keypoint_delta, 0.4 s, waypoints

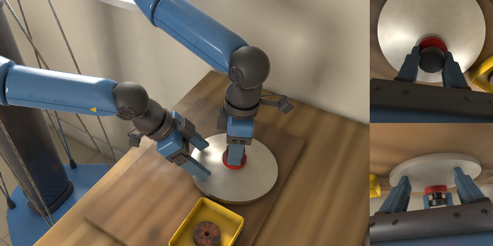R 40 584 499, 65 76 0, 0 0 100, 75. L 111 562 500, -1 100 0, -11 0 -99, 40. Base. Camera 627, 0 69 73, 100 0 0

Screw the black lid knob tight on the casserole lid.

R501502500497502495496503504 L504497499499500482503500518 B500500500
